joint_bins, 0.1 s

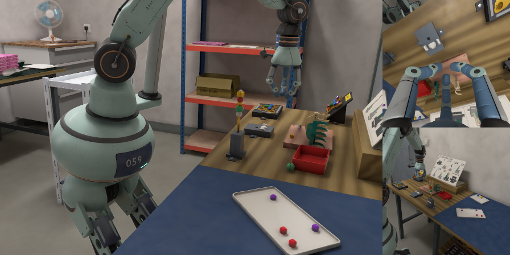R joints -47 22 94 -8 57 1, 333 371 939, -1 0 -100, 63 78 0, 20, tips 0 -18 146, 16 9 147, -16 9 147. Torso joints 199. Base. Camera 773 -633 1172, -60 73 -32, 77 64 2

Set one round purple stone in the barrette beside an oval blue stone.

137 125 131 129 126 116 35 128 128 128 128 128 128 128 128 128 128 128 128 128
